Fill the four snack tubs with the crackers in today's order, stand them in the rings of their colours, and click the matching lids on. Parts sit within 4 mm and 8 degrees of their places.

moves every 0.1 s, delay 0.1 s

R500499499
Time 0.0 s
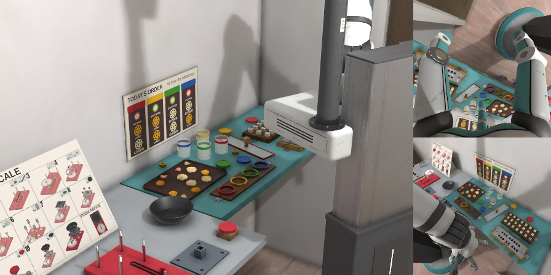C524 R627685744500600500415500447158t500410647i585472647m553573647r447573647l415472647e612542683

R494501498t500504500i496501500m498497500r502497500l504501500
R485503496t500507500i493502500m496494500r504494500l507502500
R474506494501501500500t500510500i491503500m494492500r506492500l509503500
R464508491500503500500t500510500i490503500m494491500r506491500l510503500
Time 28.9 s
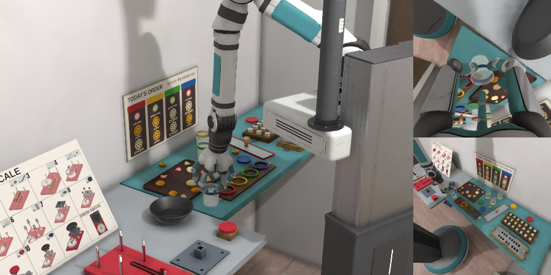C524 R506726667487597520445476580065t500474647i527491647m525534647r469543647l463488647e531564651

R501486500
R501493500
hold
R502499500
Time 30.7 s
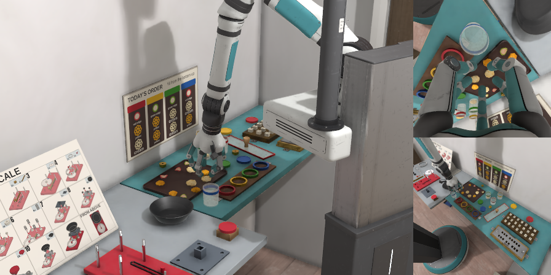C524 R501722685487598514430481569046t500470646i528491647m518525647r481526647l472491647e537563665

R498499509499495499500
R499499509499495498500
R499498509498495498500
R498498509498495498500
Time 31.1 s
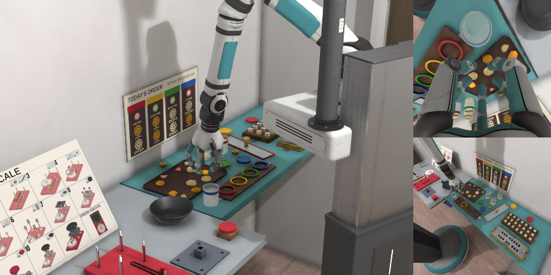C524 R500722689487598513426482565044t500470647i528491646m518525647r482524647l472491647e537563667

R498499510498495499500
R498499511499494499500
R496499517499491498500
R495499522498488497500
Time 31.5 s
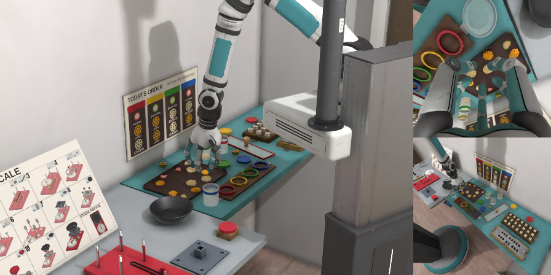C524 R499722694489599509420486558044t500470647i528491646m518525647r482524647l472491647e538565671

R494499524497487497500
R493499527498486497500
R490499537498481496500
R487499546498477494500
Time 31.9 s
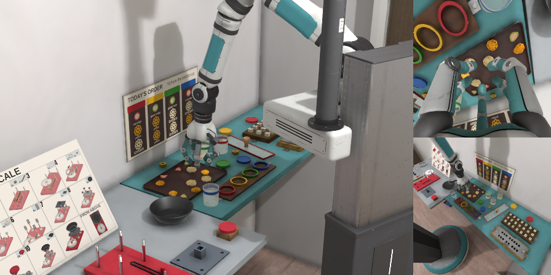C524 R496722704492600504410491544044t500470647i528491646m518525647r482524647l472491647e539568676

R488501548498479494500
R489502543499484496500
R493505530500491498500
R496506516
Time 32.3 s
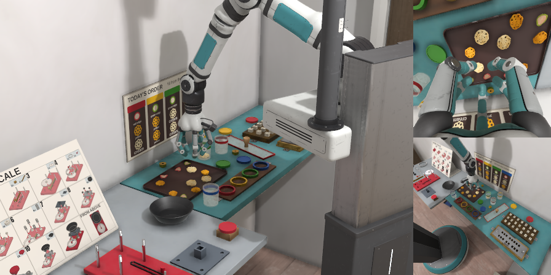C524 R489723725500600499401500514044t500470647i528491646m518525647r482524647l472491647e538580687

R499504507
hold
hold
hold
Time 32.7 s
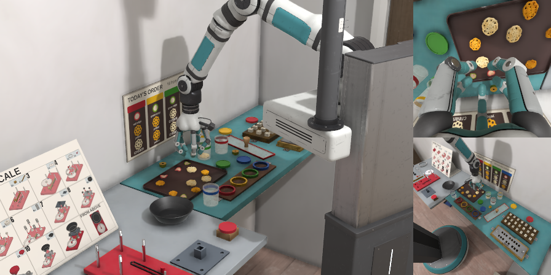C524 R489725728500600499401500512044t500470647i528491646m518525647r482524647l472491647e538582688

hold
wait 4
R500506500
R500514499
R501523499
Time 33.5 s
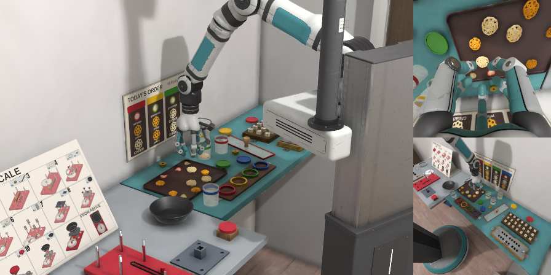C524 R489726728500600500401500513044t500470647i528491646m518525647r482524647l472491647e538583688

R501527499
R501524500
R502518500
R502513500
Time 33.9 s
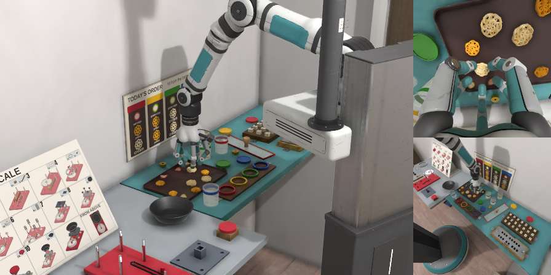C524 R488738728500600500401500513044t500470647i528491646m518525647r482524647l472491647e535593690

R501509499
R501504499
hold
hold
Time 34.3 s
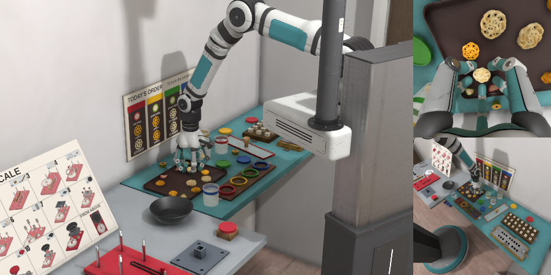C524 R488742728500600500401500513044t500470647i528491646m518525647r482524647l472491647e534596690

Rt500503500i499500500m498498500r501498500l502500500
Rt500506500i496501500m496495500r503496500l505501500
Rr503496500
Rt500506500i496501501m496495500r503495500l505502500
Ri496501501r503496500l504502500
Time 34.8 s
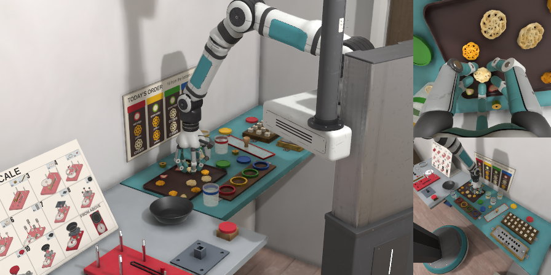C524 R488741728500600500401500513036t500475647i526492646m515521647r484522647l475492647e534596690

Rt500502499i498501500m499498499r501499499l501501499
Rt500504497i496501497m496494496r503496497l506501497
Ri497501497
Rm496494497r502497499
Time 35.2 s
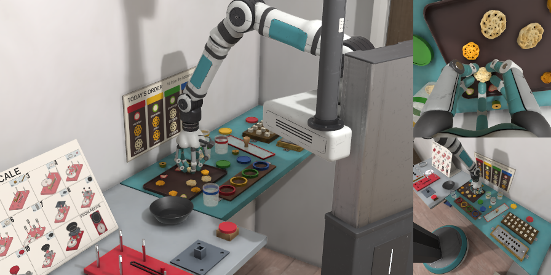C524 R488741728500600500401500513032t500477647i524492647m515520647r486519646l476493647e534595690

Rt500503499l505501498
Rr501498499
hold
hold
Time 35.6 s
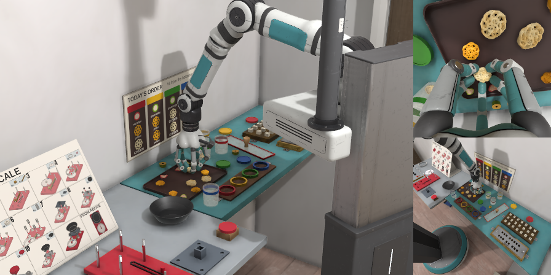C524 R488741728500600500401500513031t500477647i524492646m514520647r487518646l477492646e534596690

R501490500
R502479501
R503467504
R505461510
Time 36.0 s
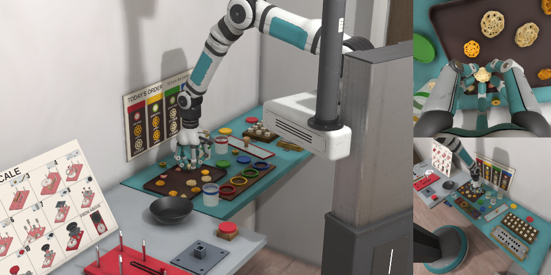C524 R488737728500600500401500513031t500477647i524492646m514520647r486518646l477492646e535592690

R509463522
R514472534
R517484543
R518495545
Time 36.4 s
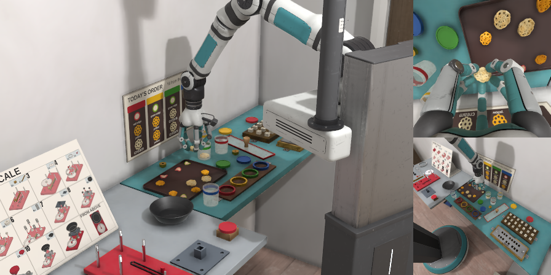C524 R493722740500600500401500513031t500477647i524492646m514520647r486518646l477492646e543583694

R517504541
R514508535
R510511521
R505512509
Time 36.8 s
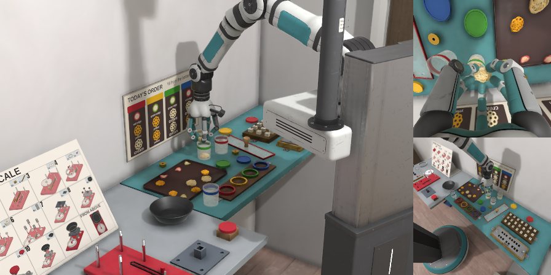C524 R499723756500600499401500513031t500477647i524492646m514520647r486518646l477492646e546590700

R502507502
hold
hold
hold
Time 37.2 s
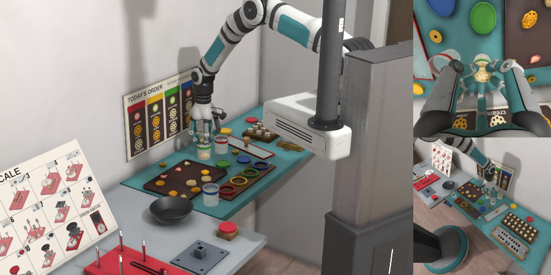C524 R500727758500600500401500513031t500477647i524492646m514520647r486518646l477492646e547593702

Ri499501500m497496498r501499500l504501498
Rt500501500m499498500l501500500
Rt500501500i499500500m500499500r500499500l501500500
Rt500501500i499500500m500499500r500500499l501500500
Rt500501500l501500500
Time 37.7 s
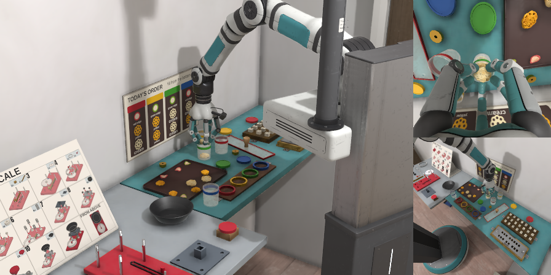C524 R500727758500600500401500513032t500476647i524492646m515521647r486519646l476492647e547593701

Rm499499499
Rt500501499r500499500
Ri499501499l501500499
R502499500r501499500
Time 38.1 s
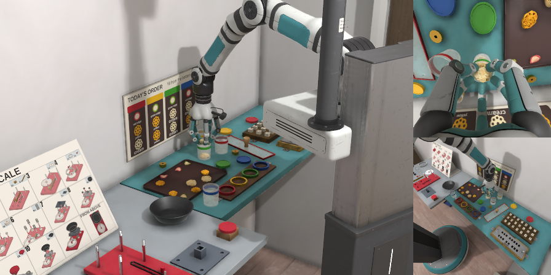C524 R500727758500600500401500513033t500476647i524492647m515521647r486519646l476492647e547593701

Rl502501499
R502499500
Rm499498499
R502499499
Rl502500499
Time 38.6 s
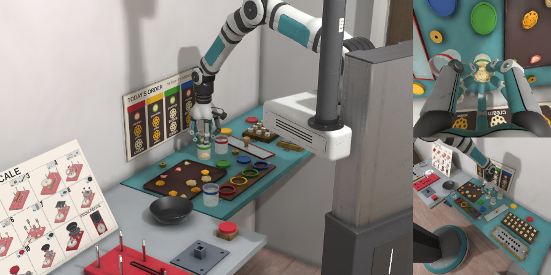C524 R500727758500600500401500513032t500476647i524492646m515521647r486519646l476492647e547593702

Rt500502499i499500499
Rt500498499i502499499m501501499r499502500l499499499
Rt500493499i507498499m504504499r496505500l495498499
Rt500489500i511497500m505506499r494509500l492497499
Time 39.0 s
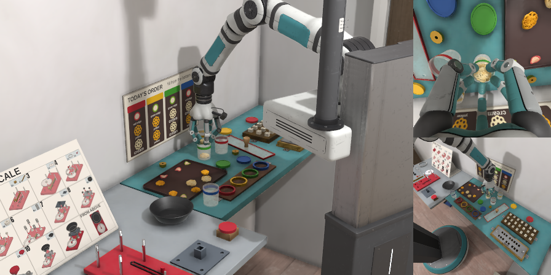C524 R500727758500600500401500513034t500475646i525492645m515521647r486519646l475492646e547593702

Rt500492500i508498501r495507500l493498500
Rt500497501i503499502m502503501r497504501l496499501
Ri499500501
hold
hold
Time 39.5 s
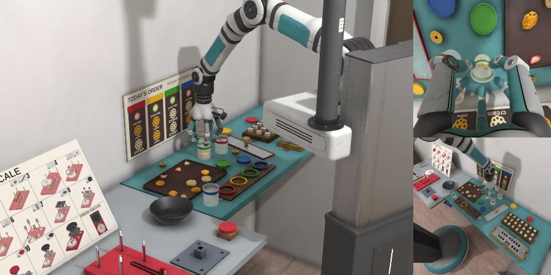C524 R500727758500600500401500513050t500467647i532490647m520527647r480527647l468490647e547593702

hold
R502492505501509504500t500497500i502499500m502503500r498502500l497499500
R502485513502517508500t500495500i504499500m503504500r497504500l495499500
R503485527503520509500i504499500
R503490540503521509500
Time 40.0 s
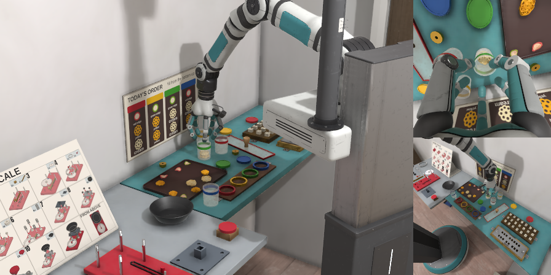C524 R500723762493600502405492529056t500464647i534489647m521529647r479529647l466489647e549590702

R502494546504521509500
R502496545504519508500
R502498534503512504500
R502498522
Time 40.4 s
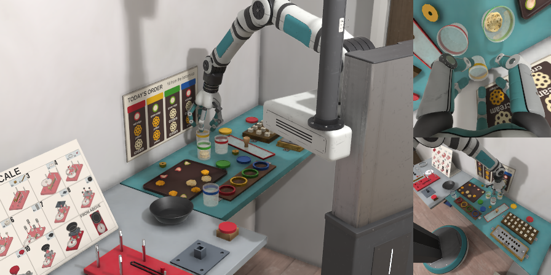C524 R500721782483598511419480554060t500462647i536488647m522530647r477531647l464489647e554595707

R501498511
hold
R501499500
R501499499500500501500
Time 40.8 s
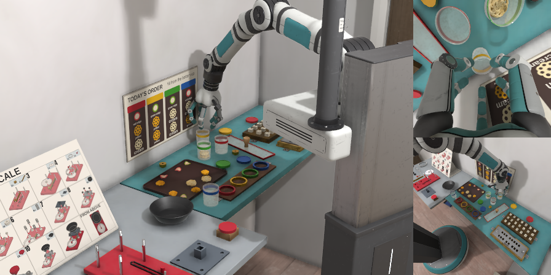C524 R500721786483598512419480555060t500462647i536488647m522530647r477531647l464489647e555599709

hold
R502499500
hold
hold
